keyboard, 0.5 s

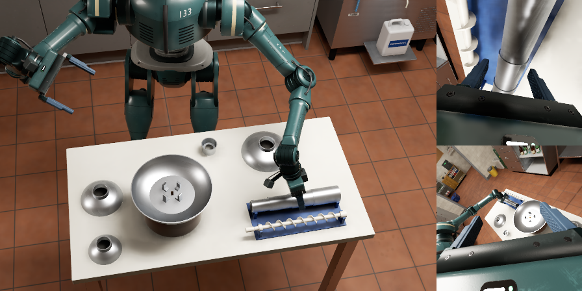R -321 1179 1065, 87 42 -25, -41 38 -83, 110. L 335 1671 1059, 30 95 -13, -19 19 96, 75. Base. Camera 2470, 3 80 60, 100 -4 0

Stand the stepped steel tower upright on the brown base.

L> d7 f20 s3 x12
